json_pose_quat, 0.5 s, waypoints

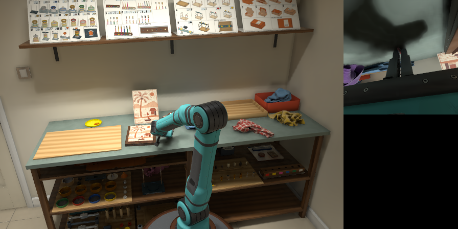R 418 348 18, 75 14 -64, -19 98 0, 4. Base. Camera -957 -462 905, 79 45 -42, 48 -88 -3
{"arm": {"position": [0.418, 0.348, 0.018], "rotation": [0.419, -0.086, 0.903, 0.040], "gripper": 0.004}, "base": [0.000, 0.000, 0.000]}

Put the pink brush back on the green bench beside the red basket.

{"arm": {"position": [0.418, 0.348, 0.126], "rotation": [0.420, -0.087, 0.903, 0.039], "gripper": 0.000}}
